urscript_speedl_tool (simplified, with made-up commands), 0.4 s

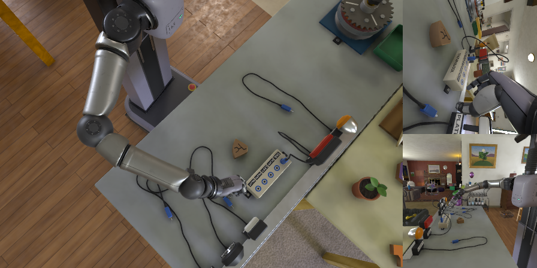R 127 997 87, 35 88 -33, 87 -17 47, 20, tips 13 16 104, 13 62 105, 5 36 62, -8 33 56. Base. Camera 1937, 1 96 27, 100 -1 0

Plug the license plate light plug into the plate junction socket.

speedl(in_tool([0.045, -0.054, 0.071, 0.04, -0.33, -0.43]), a=5)
rq_move(191)
set_thumb([0.000, 0.000, 0.000])
set_index([0.000, 0.000, 0.000])
set_middle([0.000, 0.000, 0.000])
set_ring([0.000, 0.000, 0.000])
set_base([0.000, 0.000, 0.000])
